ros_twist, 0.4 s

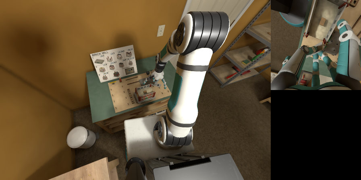R 481 -69 191, -6 4 -100, 92 -39 -7, 2, tips 0 -8 146, 89 -29 145, 6 8 148, -6 8 147, -90 -29 145. Base. Camera 9 176 920, 50 -8 -86, -16 -99 0

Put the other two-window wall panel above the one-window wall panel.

twist: {linear: {x: 0.008, y: 0.024, z: 0.008}, angular: {x: -0.17, y: 0.06, z: -1.33}}
gripper: {position: 0.000}
thumb: {thumb_x: 0.000, thumb_y: 0.000, thumb_z: 0.000}
index: {index_x: 0.000, index_y: 0.000, index_z: 0.000}
middle: {middle_x: 0.000, middle_y: 0.003, middle_z: 0.003}
ring: {ring_x: 0.000, ring_y: 0.000, ring_z: 0.000}
little: {little_x: 0.000, little_y: 0.000, little_z: 0.000}
cmd_vel: {linear: {x: 0.000, y: 0.000}, angular: {z: 0.000}}
